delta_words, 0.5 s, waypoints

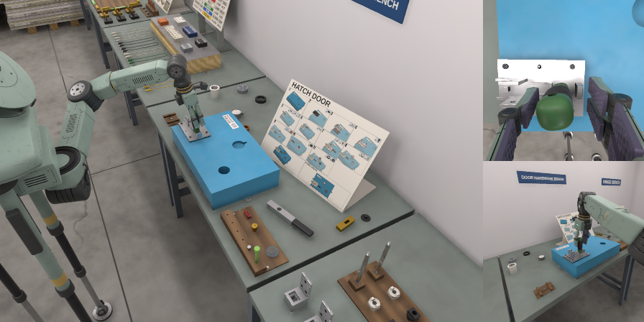R -184 868 1224, 18 98 9, 45 0 -89, 56. Base. Camera 1042, 0 67 74, 100 0 0

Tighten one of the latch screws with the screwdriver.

R right 1 up 3 tipnear 5 tipleft 10 B500500500
